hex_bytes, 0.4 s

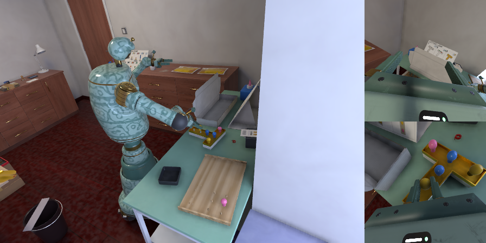R 19 805 1238, 69 71 15, 22 0 -97, 25. L -168 486 1782, 99 7 -15, -14 -7 -99, 110. Base. Camera 882, -7 52 85, 99 13 0

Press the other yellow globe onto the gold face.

7A580188C800800800FF4800800800800800800000800800800
